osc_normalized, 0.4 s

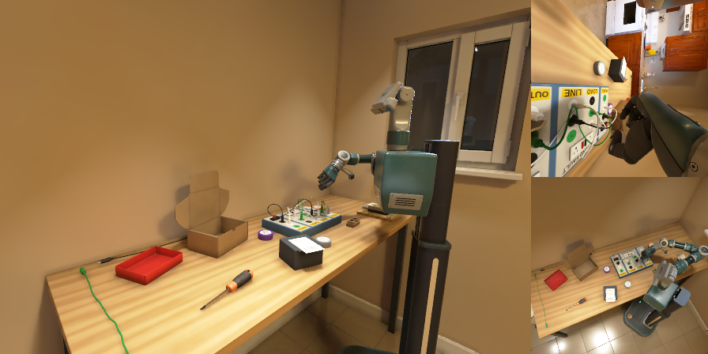R 340 -250 185, 69 13 -71, -17 99 2, 13, tips 18 27 106, 18 66 108, 6 44 74, -10 40 66, -22 40 59. Base. Camera 276 1065 453, 25 -95 -16, -97 -26 2

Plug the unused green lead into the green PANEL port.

[0.212, 0.352, 0.088, -0.065, 0.425, -0.073, 0.74, 0.000, 0.000, 0.000, 0.000, 0.000, 0.000, 0.000, 0.000, 0.000, 0.000, 0.000, 0.000, 0.000, 0.000, 0.000, 0.000, 0.000, 0.000]
